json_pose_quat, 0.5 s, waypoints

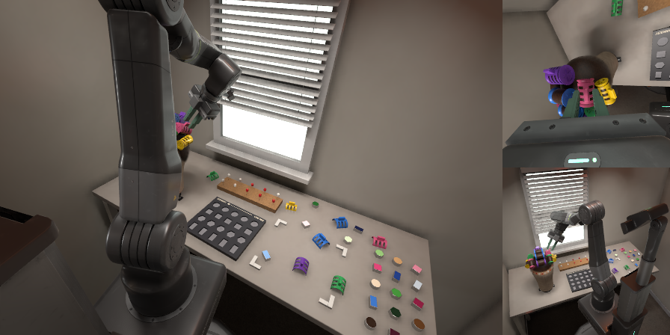R 500 134 325, -1 59 -80, -45 -72 -52, 24. Base. Camera -203 -259 672, 81 19 -56, 26 -96 6
{"arm": {"position": [0.500, 0.134, 0.325], "rotation": [0.303, -0.924, 0.220, 0.079], "gripper": 0.024}, "base": [0.000, 0.000, 0.000]}

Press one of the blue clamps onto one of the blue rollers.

{"arm": {"position": [0.510, 0.064, 0.358], "rotation": [0.279, -0.925, 0.258, 0.020]}}
